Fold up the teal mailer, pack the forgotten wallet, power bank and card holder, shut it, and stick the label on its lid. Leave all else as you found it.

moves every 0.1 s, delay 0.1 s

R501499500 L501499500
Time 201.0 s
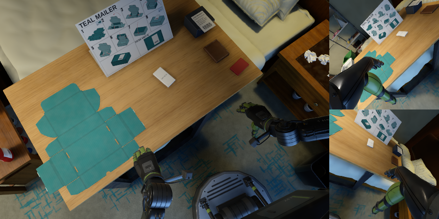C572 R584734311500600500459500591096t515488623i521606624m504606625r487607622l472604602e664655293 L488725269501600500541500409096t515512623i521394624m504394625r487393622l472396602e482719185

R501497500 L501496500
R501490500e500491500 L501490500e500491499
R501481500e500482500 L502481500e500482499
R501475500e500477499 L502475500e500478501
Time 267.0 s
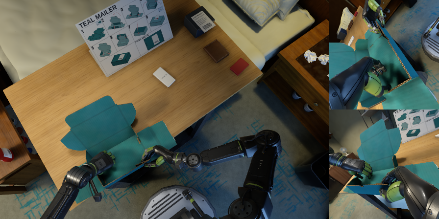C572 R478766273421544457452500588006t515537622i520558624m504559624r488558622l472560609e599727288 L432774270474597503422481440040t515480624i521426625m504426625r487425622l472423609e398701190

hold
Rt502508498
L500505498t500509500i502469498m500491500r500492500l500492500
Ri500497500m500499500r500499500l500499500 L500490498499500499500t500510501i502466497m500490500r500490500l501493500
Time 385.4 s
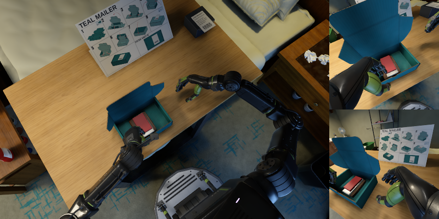C572 R520745349443571460435491576047t515516624i521577626m504577625r488578621l473581609e626735311 L478750298537593505552484416030t515476624i521431625m504431626r487430621l473428609e424715216

R481506547498500514500
R468505539499500514500 L500499499
R458504528499500512500
R449503515499500507500
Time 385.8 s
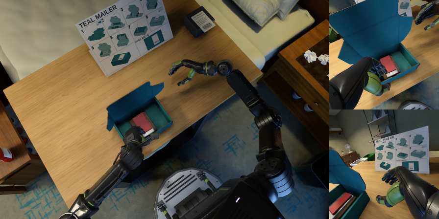C572 R509747368429556457438480576047t515516624i521577626m504577625r488578621l473581609e609743314 L479751298537593505552483416030t515476624i521431625m504431626r487430621l473428609e424715217

R446502502
R447502488
R454502480
R473501484
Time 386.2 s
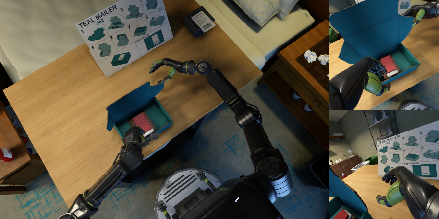C572 R487748368427553456439479576047t515516624i521577626m504577625r488578621l473581609e590744317 L478750298537593505552483416030t515476624i521431625m504431626r487430621l473428609e424715216

hold
hold
hold
R501499500501502500500 L501508502
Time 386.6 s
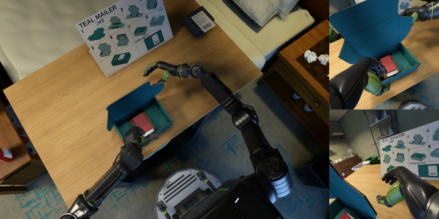C572 R483748366427553456439479576047t515516624i521577626m504577625r488578621l473581609e586745317 L478750298537593505552484416030t515476624i521431625m504431626r487430621l473428609e424715216

R501499501501503500500 L502516504500501500500
R501499501500502500500 L503520504
L502520504500501500500
L501521502500502500500
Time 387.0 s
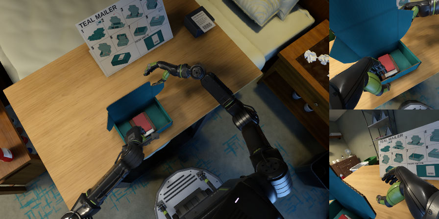C572 R483749367426553459441478578047t515516624i521577626m504577625r488578621l473581609e587745316 L479757300537593505551483416030t515476624i521431625m504431626r487430621l473428609e426718217

L501519501
L500512499
hold
hold
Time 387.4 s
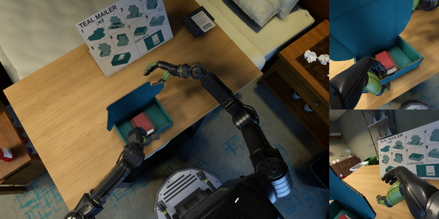C572 R483749367426553459441478578047t515516624i521577626m504577625r488578621l473581609e587745317 L479764300538593504550483415030t515476624i521431625m504431625r487430621l473428609e427722216

Lt500496500i500505500m500505500r500505500l500505500
hold
Lt500496500i500505500m500506500r500505500l500505500
Lt500496500i500505500m500506500r500505500l500505500
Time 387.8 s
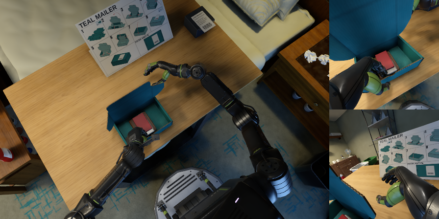C572 R483749367426553459441478578047t515516624i521577626m504577625r488578621l473581609e587745317 L479764300537593504550483415022t515472624i521435625m504435626r487434621l473432609e427722216

Li500505500m500506500r500505500l500505500
Lt500497500i500505500m500506500r500505500l500505500
Lt500496500i500505500m500506500r500505500l500505500
Lt500496500i500505500m500506500r500505500l500505500
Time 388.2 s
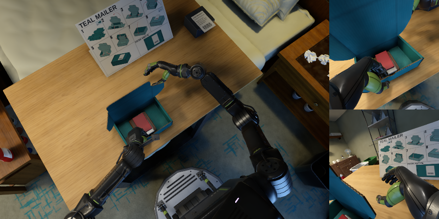C572 R483748367426553459441478578047t515516624i521577626m504577625r488578621l473581609e587745317 L479764300537593504550483415013t515469624i521441626m504442626r487440621l473438609e427722216

Lt500496500i500506500m500506500r500505500l500505500
Lt500496500i500506500m500505499r500505500l500505500
Lt500496500m500501499r500505500l500505500
Lt500496500
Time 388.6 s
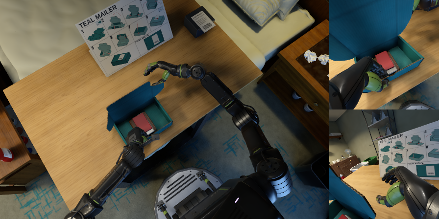C572 R483749367426553459441478578047t515516624i521577626m504577625r488578621l473581609e587745317 L479764300537593504550483415002t515464624i521447626m504448626r487446622l473444609e427722216

L501499499t500495499i500504499m500503499r500506500l500506500
Lt502484494i499510496m500507498
Lt503474488i498516493m501509496r501504498
Lt504470485i498517492m501509495r502506497
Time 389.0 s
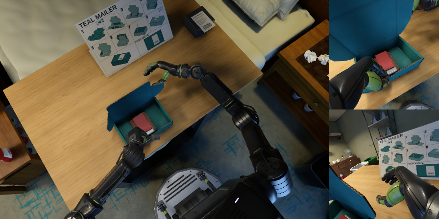C572 R483749367426553459441478578047t515516624i521577626m504577625r488578621l473581609e587745317 L479764300537593504550483415000t515463624i521449626m504449626r487450623l472450609e427722216

Lt504470485i500517492m501509495
L500502499m500509496r501504498
R502498498 L500505499t503470486
R509499494 L500508499
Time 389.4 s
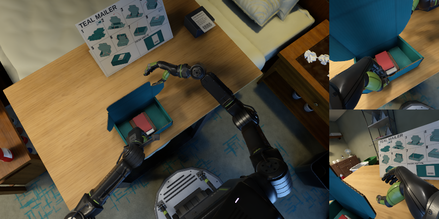C572 R483748367426553459441478578047t515516624i521577626m504577625r488578621l473581609e587745317 L479764300537593504550484415000t516462624i519450625m504450625r488451621l473451609e427722216

R517500489 L500510499
R519500484 L500510498
R516500481499500500500 L500510498
R510500478498501499500
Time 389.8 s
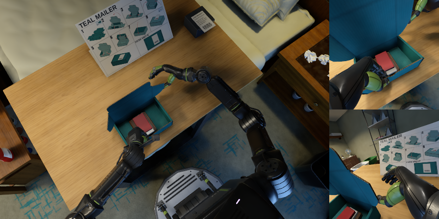C572 R490748361426553459441478578046t515516624i521577626m504577625r488578621l473581609e594747314 L479765301537593505550485415000t516463624i519451625m504451625r488451621l473451609e427723216

R504499477496503498500
R496495477493504496500t502497500
R489490479491505495500i500499500r500499500l500499500
R483487485492505496500t505495501
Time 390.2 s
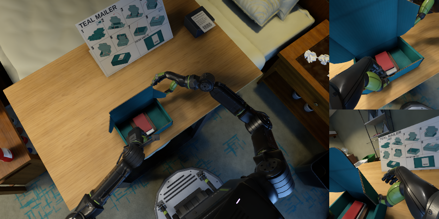C572 R491748353426553459445486582043t512520624i521577626m504577625r488578621l473581609e601749312 L479765301537593505550485415000t516463624i519451625m504451624r488452621l473451609e427723216

R481487490493505497500
R486491495496503498500t507496501
R495497498t507496501i500501500r500501500l500501500
R506504501502498502500t506498500
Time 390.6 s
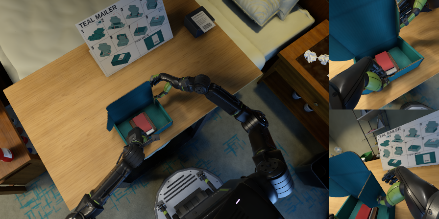C572 R486744350426553459449495586047t514515625i521577626m504577625r488578621l473580609e597748314 L479765301537593505550485415000t516463624i519451625m504451624r488452621l473451609e427723216

R514509504505496503500
R515511511508494504500
R513510516509494505500t500501500
R507505512t499501500
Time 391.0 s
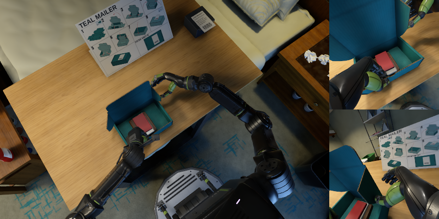C572 R491748353426553458443485581049t519513625i521577626m504577625r488578621l472581609e601748312 L479765301537593505550485415000t516463624i519451625m504451624r488452621l473451609e427723216

R502501504t497502500
R500499500t497502500
hold
hold
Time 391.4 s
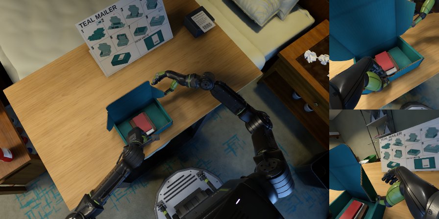C572 R492749355426553459443482580047t516515625i521577626m504577625r488578621l472581609e601748312 L479765301537593505550485415000t516463624i519451625m504451624r488452621l473451609e427723216

Rt499500500
R499498500 Lt502476490i500512495m501505497r500501499
R498492500501501498500 L500507497t501492497i500504498m500502499r500501500
R497486501502503495500 L500505497t500501500i500499500m500499500r500499500l500499500
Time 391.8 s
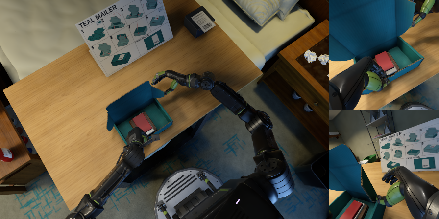C572 R492748355426553459443482580047t515516625i521577626m504577625r488578621l472581609e601748312 L479765301537593505550485415000t516463624i517451625m504451624r488452620l473451609e427723216

R497482501502504494500 L500503497t500503500i501497500m500497500r500497500l500496500
R497481500502503494500 L501500497t499504500i500494500m500495500r500495500l500495500
R498481500502503494500 L501496498t499509500i501485501m500489500r500486501l499484501
R498483500501503494500 L500491498t499505500i503488500m500489501r500491501l500492500
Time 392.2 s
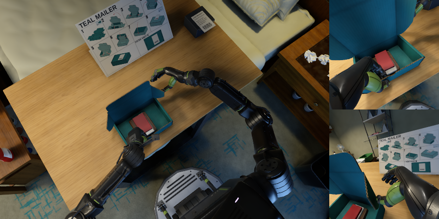C572 R491742356429561464445485582047t515516625i521577626m504577625r488578621l472581609e600744316 L479766300537593504550483415006t516468624i518447625m504447624r488448621l473447609e427723216

R499489500500502496500 L498475492502500499500t500514500i502482500m500481501r500482501l500484500e494487495
L493461484503500499500t500513500i501484500m500485501r500482500l500483500e488480485
Re501497502 L481463476506499497500t500510499m500486500e485483464
R500499498501500500500 L469473471510498494500t500504500i501494501r500492500l500490499e486488442
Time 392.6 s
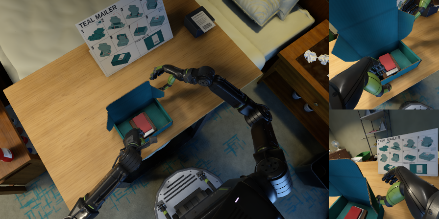C572 R491738357431564466447487584047t515516625i521577626m504577625r488578621l472581609e599741319 L477754296539592507550486415040t515482625i520426625m504428625r488427622l472426610e424718213

L461483468512498493500t500501500i501498500e490490427
L458488469512498493500e497487427
L455489475513498493500e503483433
L455489485513498493500e506483447
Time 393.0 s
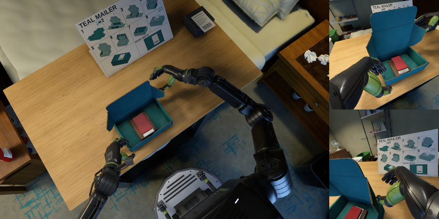C572 R490738356431564466447486584047t515516625i521577626m504577625r488578621l472581609e600741319 L460747284547585524552496415047t515484624i521422625m504422625r488422622l472420609e420713185

L457489504512498493500
L459490522512498493500
L464492534513498494500
L469493538512498494500
